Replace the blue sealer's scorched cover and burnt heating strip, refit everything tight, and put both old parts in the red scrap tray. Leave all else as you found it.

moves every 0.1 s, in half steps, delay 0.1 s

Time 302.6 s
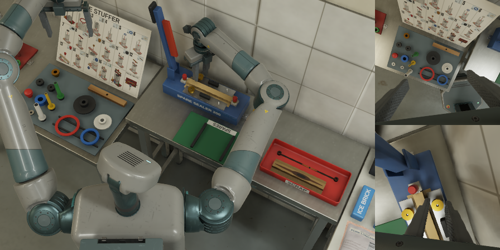C558 R508887551496600502586502551026e565833485 L398815541500600500600500501128e366769465

R499498498494628502500
R499498498494642502500
R499498498493644505500
R499498498495646504500
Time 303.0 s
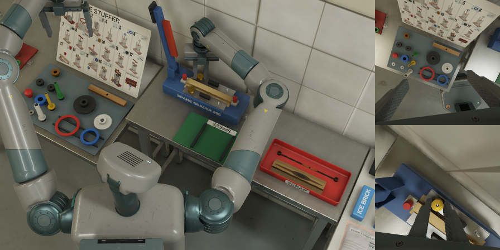C558 R508887551497600502598503480026e565832485 L398815541500600500600500501128e366769465

R499498498496646506500
R499498498496648506500
R499498498496648506500
R499498498495646504500
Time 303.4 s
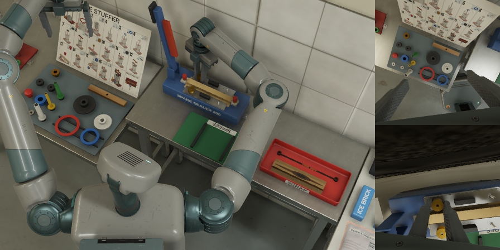C558 R508887551497600502552503415026e565833485 L398815542500600500600500501128e366769465

R499498498495646504500
R499498498495646504500e496494502
R499498498495646504500
R499498498494646502500
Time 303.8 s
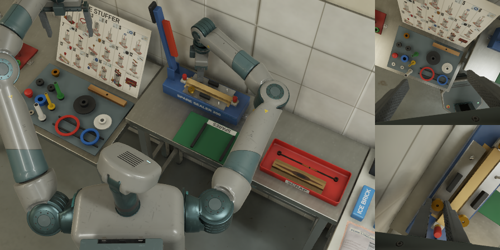C558 R508887551496600503474501404026e565832485 L398815541500600500600500501128e366769465

R499496498493646503500
R499496498493632503500
R499496498497558503500
R499498498502470499510
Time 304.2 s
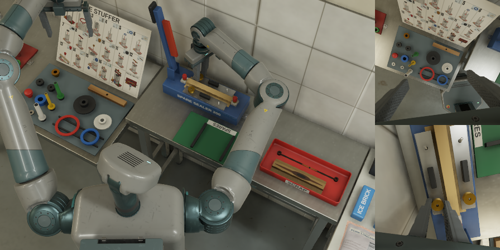C558 R508887551497600502418498443026e565831485 L398815542500600500600500501128e367769465

R499498498504398498507
R499498498506366498500
R499498498506356498500
R501498497506354498500
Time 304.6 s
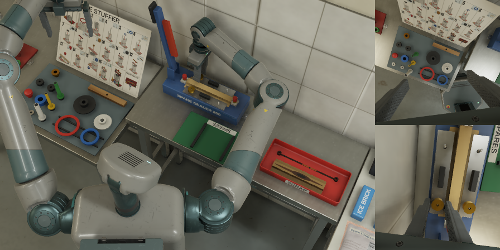C558 R508887551496600502466501406033e565832485 L398815542500600500600500501128e366769465

R501498497505354496500
R501498497505354496500
R499498498505354496500
R499498498506354498500
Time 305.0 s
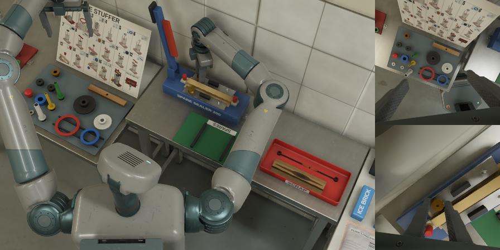C558 R508887551496600502545503411033e565833485 L398815541500600500600500501128e366769465

R499498498506354498500
R499498498506354498500
R499498498507354497500
R498498496507352497500
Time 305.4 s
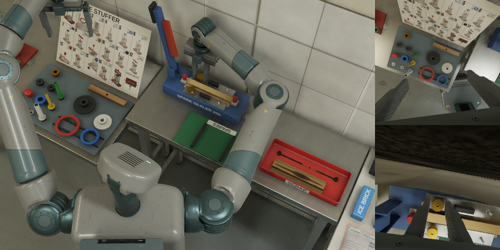C558 R508887551496600502596505472033e565833485 L398815541500600500600500501128e366769465

R500498496507352497500
R501498497505368496500
R501498497501444497500e493494503
R499498498498532501483
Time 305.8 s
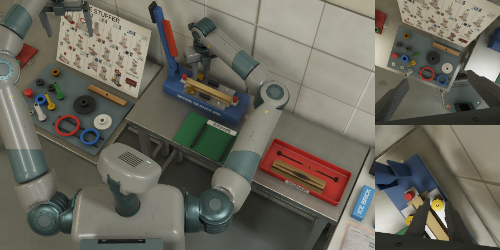C558 R508887551496600502591503541033e565833485 L398815541500600500600500501128e366769465

R499496498496602502500
R499496498494634502500
R499496498494644502500
R499496498495646504500
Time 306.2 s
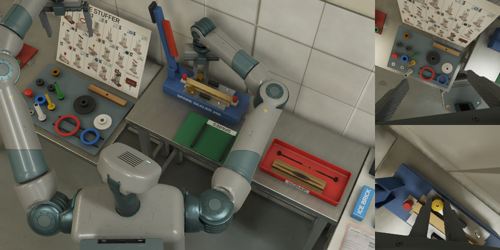C558 R508887551497600502598504480024e565832485 L398815542500600500600500501128e366769465

R499496498495646504500
R499496498495646504500
R499496498495648504500
R499496498495648504500
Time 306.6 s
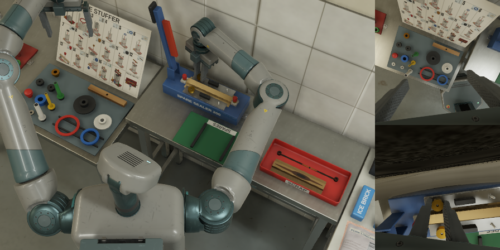C558 R508887551497600502552503415024e565832485 L398815542500600500600500501128e366769465

R499496498495648504500
R499496498495646504500
R499496498495646504500
R499496498494646502500
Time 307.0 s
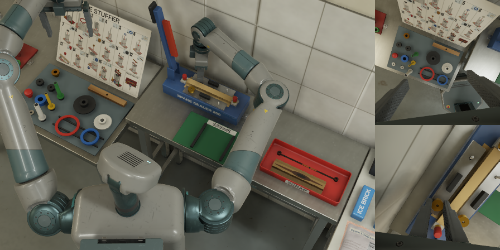C558 R508887551496600502474501404024e565833485 L398815541500600500600500501128e366769465

R499496498494646502500e493492503
R499496498494632502500
R499496498499556503500
R499496498501468502510
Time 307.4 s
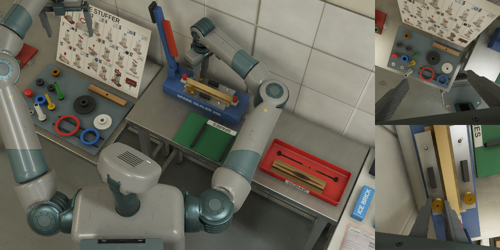C558 R508887551497600502418499443024e565831485 L398815541500600500600500501128e366769465

R499496498504398498509
R499498498506366498500
R498500496506358498500
R499500498506354498500
